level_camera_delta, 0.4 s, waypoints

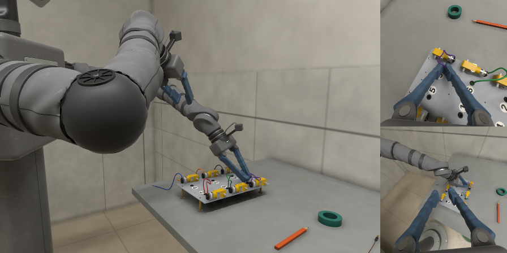R -22 49 801, 35 61 71, 90 0 -44, 26. L 196 336 902, 55 78 -31, -63 16 -76, 1. Camera 402, 0 17 99, 100 0 0

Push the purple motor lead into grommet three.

L499499501500500500517
